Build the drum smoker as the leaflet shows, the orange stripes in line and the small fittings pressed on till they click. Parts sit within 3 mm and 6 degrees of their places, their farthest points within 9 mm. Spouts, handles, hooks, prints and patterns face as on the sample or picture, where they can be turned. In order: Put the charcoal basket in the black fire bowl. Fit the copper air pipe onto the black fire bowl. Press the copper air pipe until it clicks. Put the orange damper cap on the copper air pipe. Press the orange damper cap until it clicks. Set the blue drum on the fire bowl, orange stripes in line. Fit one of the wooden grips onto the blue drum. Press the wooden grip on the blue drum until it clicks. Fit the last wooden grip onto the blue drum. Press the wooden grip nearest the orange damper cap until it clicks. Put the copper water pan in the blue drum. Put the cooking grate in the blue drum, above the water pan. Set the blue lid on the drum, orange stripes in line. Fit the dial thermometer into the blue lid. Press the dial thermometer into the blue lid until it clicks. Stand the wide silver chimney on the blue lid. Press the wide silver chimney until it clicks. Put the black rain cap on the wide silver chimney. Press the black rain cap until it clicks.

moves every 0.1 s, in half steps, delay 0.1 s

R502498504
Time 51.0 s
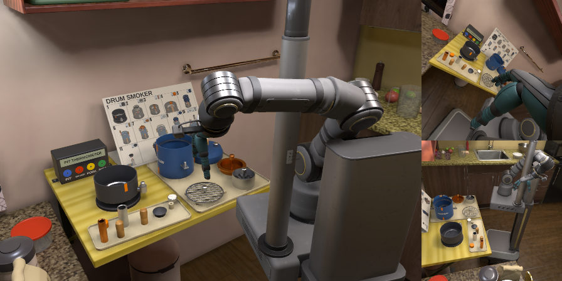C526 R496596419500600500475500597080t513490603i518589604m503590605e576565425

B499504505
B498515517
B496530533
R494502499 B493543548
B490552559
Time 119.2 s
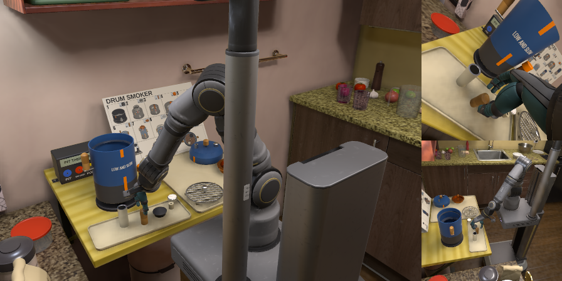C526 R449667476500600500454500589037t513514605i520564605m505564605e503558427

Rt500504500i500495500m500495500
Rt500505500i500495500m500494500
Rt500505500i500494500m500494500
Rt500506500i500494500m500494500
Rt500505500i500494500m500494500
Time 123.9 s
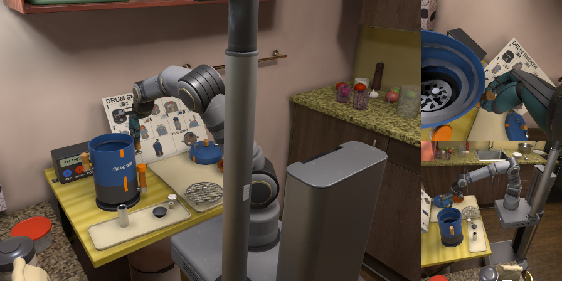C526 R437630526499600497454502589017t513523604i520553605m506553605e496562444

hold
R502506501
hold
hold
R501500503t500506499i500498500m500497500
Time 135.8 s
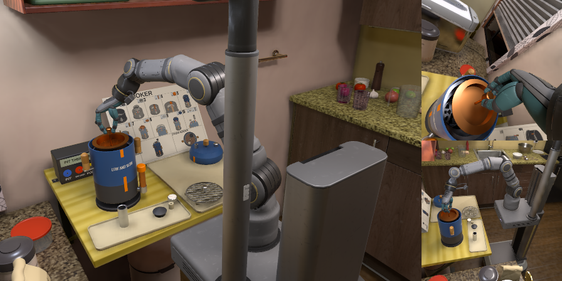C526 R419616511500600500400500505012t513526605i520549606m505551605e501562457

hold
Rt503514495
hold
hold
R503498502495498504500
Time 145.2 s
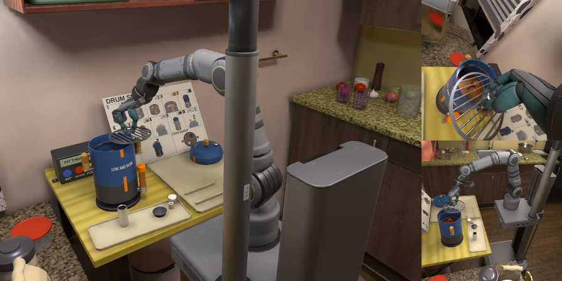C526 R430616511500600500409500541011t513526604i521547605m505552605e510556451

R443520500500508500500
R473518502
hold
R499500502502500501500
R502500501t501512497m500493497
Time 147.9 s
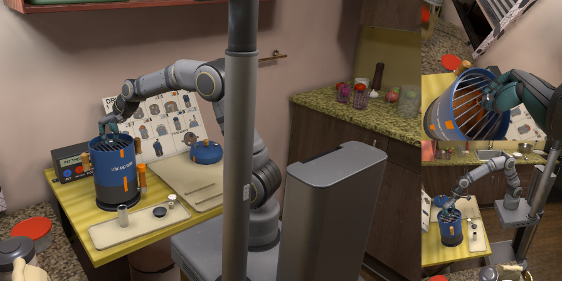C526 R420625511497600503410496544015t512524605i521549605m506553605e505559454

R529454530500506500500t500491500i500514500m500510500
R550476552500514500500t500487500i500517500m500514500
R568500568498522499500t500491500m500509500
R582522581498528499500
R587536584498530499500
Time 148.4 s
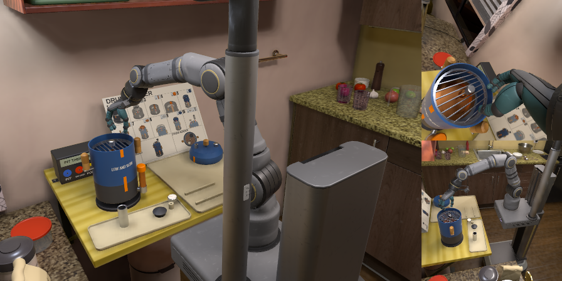C526 R428617519498600503414496551042t512512605i521566606m506567606e509558453

R587542587500532500500i499501500
R587542587500532500500
R587542587498532499500e492510524
R587544587498532499500
R586542586499532497500
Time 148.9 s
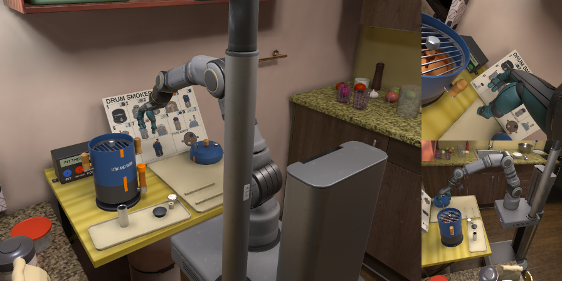C526 R448627539498600502429497571045t512510605i520568606m506568606e510559458

R587542587501532498500
R587542587500532500500
R587544587500532500500
R587544584498532499500
R586542586498532499500
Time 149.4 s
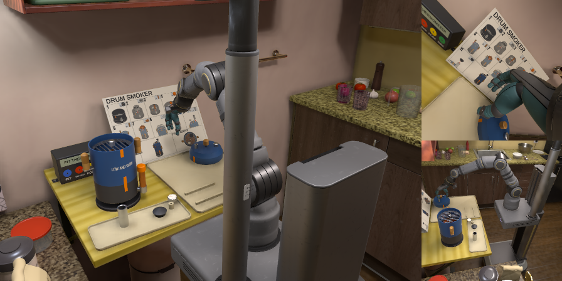C526 R470638561500600501452499588045t512510605i520568606m506568606e508565470

R586542586500532500500
R586544586500532500500
R582544581500528500500
R573544571500522500500
R555542553
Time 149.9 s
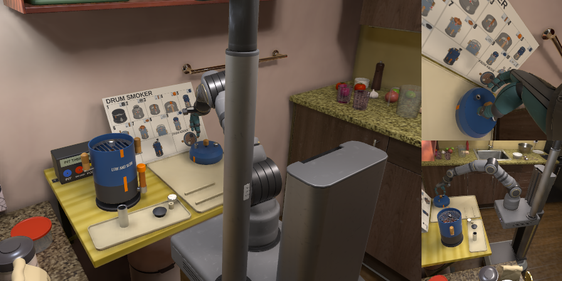C526 R488647579500600500473500596045t512510605i520568606m506568606e508574481

R536538534
R517526518502502501500
hold
hold
hold
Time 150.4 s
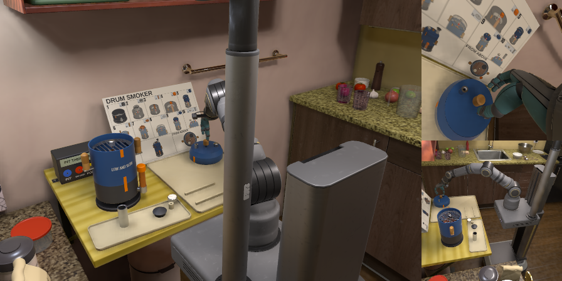C526 R496655587500600500479500598045t512510605i520568606m506568606e510581488

hold
hold
hold
R498500499
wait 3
R501516498t501503500i500497500m500497500
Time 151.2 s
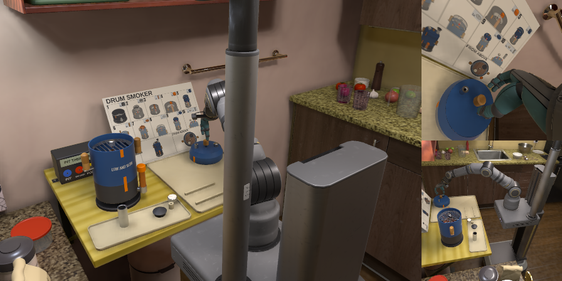C526 R496655587500600500479500598045t512510605i520568606m506568606e510581488

R499530497t501505500i500495500m500494500
R498540499498500499500
R498538499t500505500i500495500m500494500
R500526500t500505500i500494500m500494500
Rt500505500i500494500m500494500
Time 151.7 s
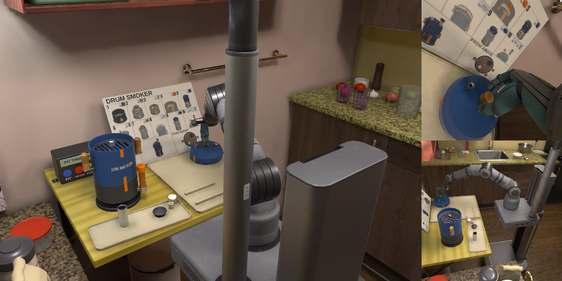C526 R496662586500600500479500598031t513516605i520561606m506560606e510584490

Rt500505500i500494500m500494500
Rt500506500i500494500m500494500
Rt500506500i500494500m500499500
Rt500506499i500494499
Rt500501499i500494499
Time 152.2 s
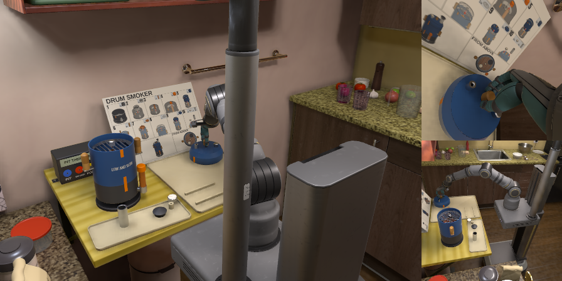C526 R496663586500600500479500598019t513523605i520553606m506555606e510584490

R500498500t500507498i500497499m500495498
R500496500t501512497i499495499m499493498
R500490500t501511498i499496499
R500480500t501511497i499495498
R500466500t501512497i499494498m500494498
R500442500500498500500t501514496i499493498m500493497
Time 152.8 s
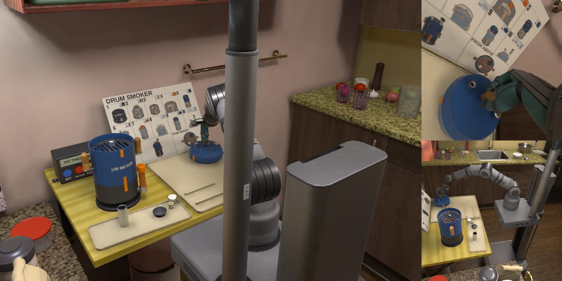C526 R496661586500600500479500598016t513524605i520552606m505554606e510584490

R500418500500494500500t501515496i499493498m500492497
R500394500500484500500t501515495i499492497
R498384496500474500500t501515495
R484382483500464500500
R471388468500460500500
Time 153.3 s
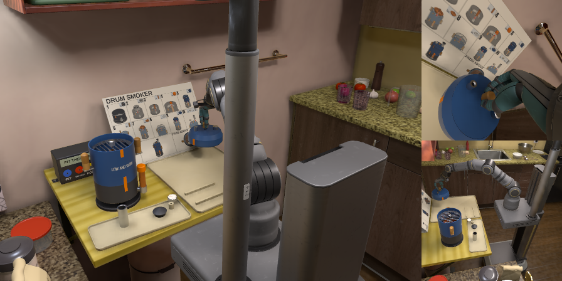C526 R495637586500600500465500593015t513525605i521551605m505554606e514576485

R450404448500460500500
R437420435500460500500
R424438425500460500500
R422450421499460502500
R418458419499460502500e491472457
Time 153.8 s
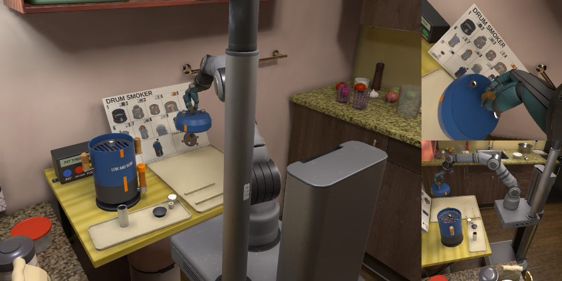C526 R480620571500600500436500577015t513525604i521551605m505554606e515567476

R417460418499460502500
R417462418500460500500
R417460418498458499500
R418460419498458499500
R418460419499460502500
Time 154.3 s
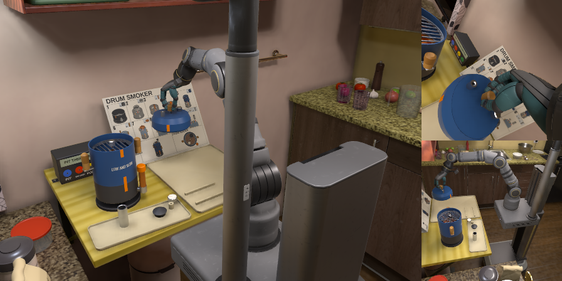C526 R460611551501600500415500552015t513525604i521551605m505554606e514562468

R418460419499460502500
R419458417500460500500
R418458419500460500500m500491496
R418460419500460500500
R418460419499460502500
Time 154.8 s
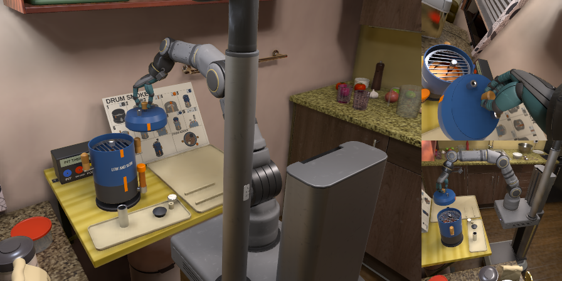C526 R441602532500600501402500522015t513525604i521551605m505554606e511561464

R418462419497460501500
R422470421498464499500
R426482426500468500500
R441504440500478500500
R457524455499488502500
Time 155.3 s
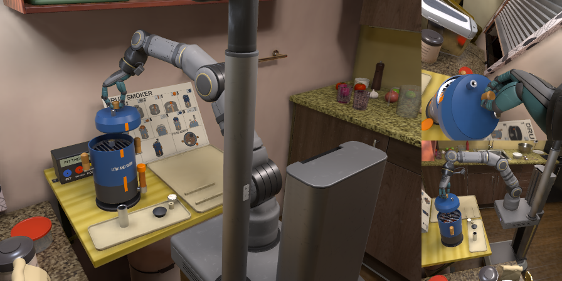C526 R423597514501600500400501494015t513525604i521551605m505554606e504564464

R477540476
R490544489
R499530497
R502512501500500500500
hold
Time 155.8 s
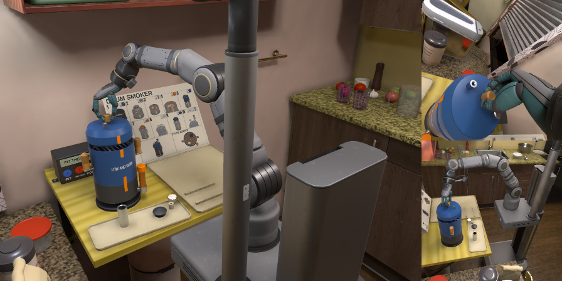C526 R420605510500600500400500493015t513525604i521551605m505554606e504563463

hold
hold
hold
hold
R503496502
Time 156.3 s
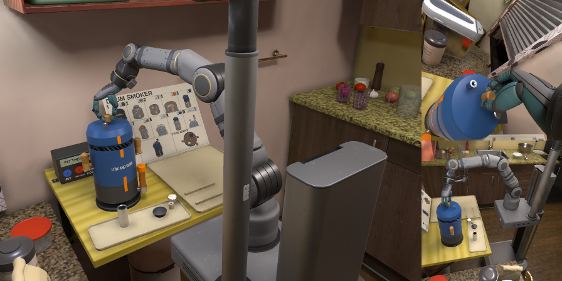C526 R420605511500600500400500493015t513525604i521551605m505554606e504564463

hold
hold
hold
R503498499505494503500
R506502499509492505500
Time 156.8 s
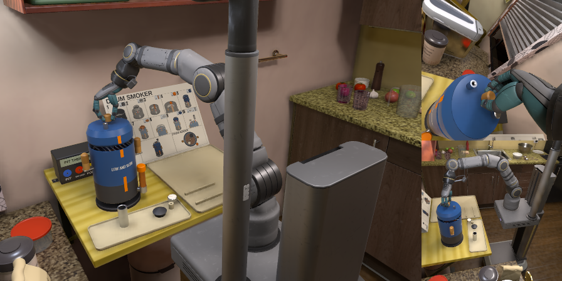C526 R420605511500600500400500492015t513525604i521551605m505554606e504564463

R504506500507492504500
R503510499
R502514501
R502516501
R502514501
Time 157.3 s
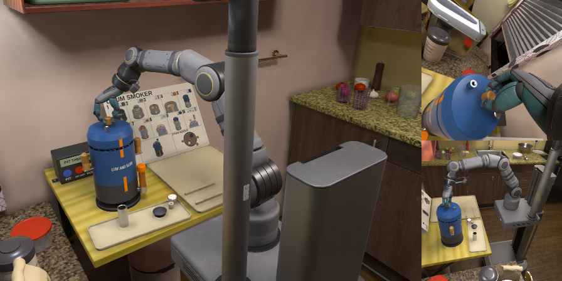C526 R420608511498600504401498488015t513525604i521551605m505554606e505563463

R500512500
hold
R503500499
hold
hold
hold
